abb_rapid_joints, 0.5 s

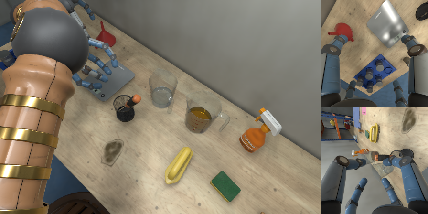R joints -31 106 -131 67 101 -115 21, 602 153 257, 26 -81 -53, 57 57 -59, 74, tips 0 -46 179, 47 0 179, 0 47 179, -47 0 179. L joints 64 85 -80 99 86 -101 124, 676 440 245, 0 0 -100, 0 -100 0, 195, tips 0 110 179, 110 0 179, 0 -110 179, -110 0 179. Torso joints 412. Camera 358 -271 823, 41 30 -86, 64 -77 4
T_ROB_R: MoveAbsJ [-30.7,105.9,-131.2,66.9,100.8,-114.9,21.2], vmax, fine, tool0;
T_ROB_R: g_MoveTo 73.5;
T_ROB_R: Set_thumb [0.0,-46.2,178.7];
T_ROB_R: Set_index [47.1,0.3,178.6];
T_ROB_R: Set_middle [0.0,46.9,178.6];
T_ROB_R: Set_ring [-46.8,-0.1,178.6];
T_ROB_L: MoveAbsJ [64.4,85.2,-80.0,98.9,86.5,-100.6,123.6], vmax, fine, tool0;
T_ROB_L: g_MoveTo 195.4;
T_ROB_L: Set_thumb [0.0,109.8,178.8];
T_ROB_L: Set_index [109.8,0.0,178.8];
T_ROB_L: Set_middle [0.0,-109.8,178.8];
T_ROB_L: Set_ring [-109.8,0.0,178.8];
Set_torso [411.7];

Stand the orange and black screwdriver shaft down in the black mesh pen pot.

T_ROB_R: MoveAbsJ [-31.9,107.2,-132.7,66.1,102.5,-114.9,20.4], vmax, fine, tool0;
T_ROB_R: g_MoveTo 73.7;
T_ROB_R: Set_thumb [0.0,-46.1,178.7];
T_ROB_R: Set_index [47.6,0.2,178.6];
T_ROB_R: Set_middle [0.0,47.5,178.6];
T_ROB_R: Set_ring [-47.2,-0.3,178.6];
